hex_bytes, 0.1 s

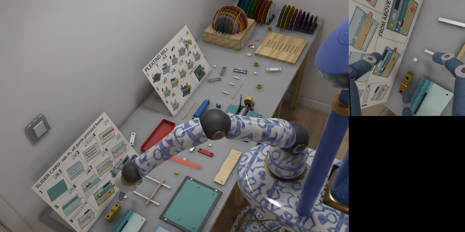R -312 1173 717, -34 88 34, 65 48 -59, 100, tips 0 -58 147, 50 29 147, -50 29 147. Base. Camera 1290, -7 73 68, 100 9 0

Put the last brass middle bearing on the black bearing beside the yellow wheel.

6BA7E087180279777E4BE800800800800800800800800800800800800
